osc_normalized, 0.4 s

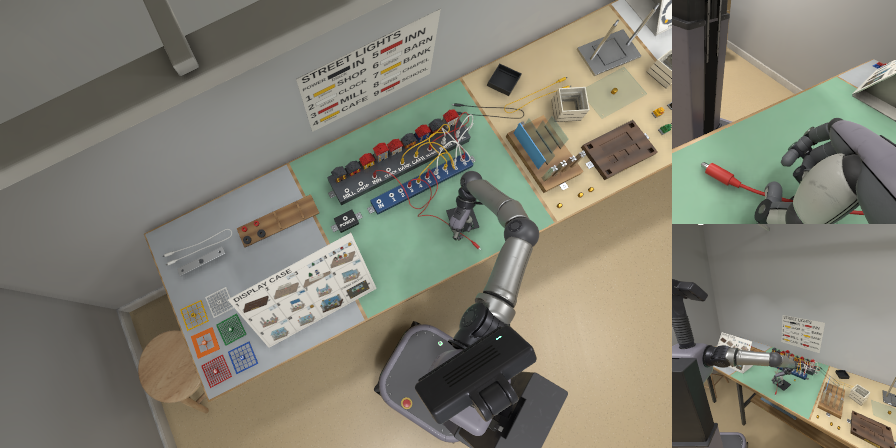R 220 -459 38, -48 13 -87, 26 97 0, 10, tips 14 23 90, 14 56 91, 6 36 62, -9 34 56. Base. Camera 249 46 1687, 22 -18 -96, -84 -53 -9

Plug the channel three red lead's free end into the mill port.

[-0.057, -0.007, -0.017, 0.012, 0.081, -0.008, 0.73, 0.000, 0.000, 0.000, 0.000, 0.000, 0.000, 0.000, 0.000, 0.000, 0.000, 0.000, 0.000, 0.000, 0.000, 0.000]
